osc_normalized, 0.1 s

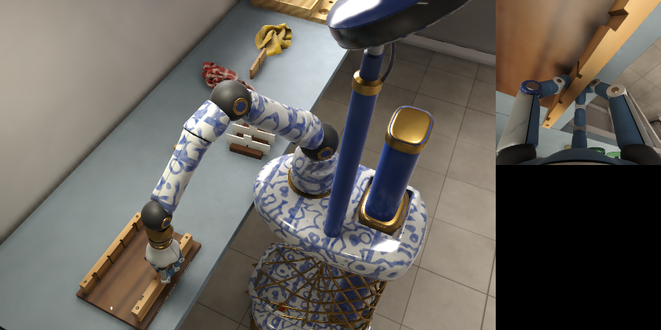R 304 460 64, -1 9 -100, -100 -2 1, 12, tips 0 -22 146, 6 8 142, -6 8 142. Base. Camera -184 900 1232, 30 -58 -76, -89 -46 -1

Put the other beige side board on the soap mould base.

[-0.006, -0.003, -0.016, 0.000, 0.000, 0.000, 0.86, 0.000, 0.000, 0.000, 0.000, 0.000, 0.000, 0.000, 0.000, 0.000, 0.000, 0.000, 0.000]
